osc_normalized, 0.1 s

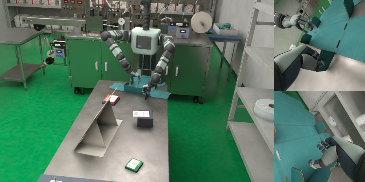R 387 2 888, -2 1 -100, -32 95 1, 47, tips 13 7 104, 18 66 105, 4 66 105, -10 63 102. L 520 143 851, -1 -1 -100, 51 86 -1, 0, tips 14 -33 104, 17 -43 105, 3 -41 104, -10 -38 101. Base. Camera 2410 544 1814, -87 -23 -44, -27 96 3

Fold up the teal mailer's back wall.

[-0.021, 0.032, -0.111, 0.007, -0.003, 0.027, -0.56, 0.001, -0.009, 0.007, 0.000, 0.021, 0.000, 0.000, 0.022, 0.000, 0.002, 0.027, 0.001, 0.000, 0.000, 0.000, 0.000, 0.000, 0.000, 1.00, 0.000, 0.000, 0.000, 0.000, 0.000, 0.000, 0.000, 0.000, 0.000, 0.000, 0.000, 0.000, 0.000, 0.000, 0.000]
